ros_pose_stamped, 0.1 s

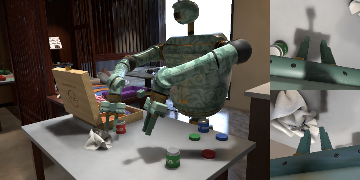R 671 12 61, 32 18 -93, -79 58 -16, 22. L 630 213 100, 36 -14 -92, -38 -93 -1, 27. Base. Camera 1170 835 437, -61 -77 -21, -78 63 -5
right_pose: {position: {x: 0.6710, y: 0.0119, z: 0.0611}, orientation: {x: -0.456, y: 0.870, z: 0.004, w: 0.189}}
right_gripper: {position: 0.0220}
left_pose: {position: {x: 0.6301, y: 0.2125, z: 0.1004}, orientation: {x: 0.962, y: -0.189, z: 0.194, w: 0.033}}
left_gripper: {position: 0.0269}
base: {forward: 0.0000, left: 0.0000, turn_left: 0.000}

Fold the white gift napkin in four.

right_pose: {position: {x: 0.6668, y: 0.0096, z: 0.0659}, orientation: {x: -0.505, y: 0.847, z: -0.025, w: 0.163}}
left_pose: {position: {x: 0.6301, y: 0.2126, z: 0.1005}, orientation: {x: 0.962, y: -0.189, z: 0.194, w: 0.033}}
base: {forward: -0.0001, left: 0.0000, turn_left: 0.000}
